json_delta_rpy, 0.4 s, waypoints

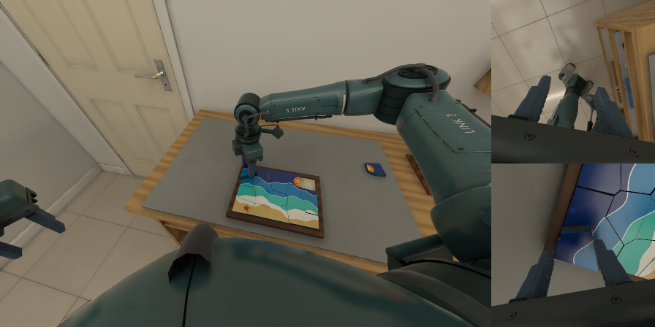R 467 -109 58, 0 0 -100, -99 -12 0, 52. L 304 347 148, 0 0 -100, 53 -85 0, 56. Base. Head -13 48. Camera 106 -18 485, 65 -15 -74, -22 -97 0

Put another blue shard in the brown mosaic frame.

{"right": {"position": {"x": -1.6, "y": -3.0, "z": -7.6}, "rotation": {"roll": 0.5, "pitch": -0.1, "yaw": 0.0}, "grip": 0.39}, "left": {"position": {"x": -0.2, "y": -0.1, "z": 0.1}}}
